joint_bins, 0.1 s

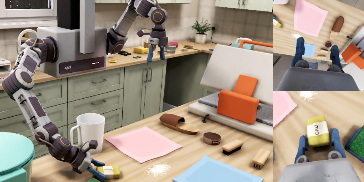R joints 75 47 53 68 -13 -26 80, 500 -238 21, 48 66 -57, 81 -59 0, 66. L joints 151 9 43 85 67 -62 -28, 399 147 375, 0 0 -100, 0 100 0, 72. Torso joints 687. Base. Camera 1271 -920 671, -64 70 -31, 72 69 6

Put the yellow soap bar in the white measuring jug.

128 128 128 128 128 128 128 174 128 128 128 128 128 128 128 255 128 128 128 128
